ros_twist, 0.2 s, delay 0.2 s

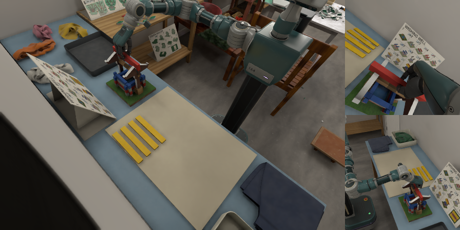R 485 -540 235, 0 1 -100, 100 0 0, 4, tips 15 33 125, 15 61 126, 6 44 72, -10 40 64, -21 40 58. Base. Camera 902 149 835, -44 -36 -82, -69 72 6

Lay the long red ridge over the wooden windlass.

twist: {linear: {x: -0.002, y: 0.001, z: -0.018}, angular: {x: 0.00, y: 0.00, z: 0.00}}
gripper: {position: 0.000}
thumb: {thumb_x: 0.000, thumb_y: 0.000, thumb_z: 0.000}
index: {index_x: 0.000, index_y: 0.000, index_z: 0.000}
middle: {middle_x: 0.000, middle_y: 0.000, middle_z: 0.000}
ring: {ring_x: 0.000, ring_y: 0.000, ring_z: 0.000}
little: {little_x: 0.000, little_y: 0.000, little_z: 0.000}
cmd_vel: {linear: {x: 0.000, y: 0.000}, angular: {z: 0.00}}
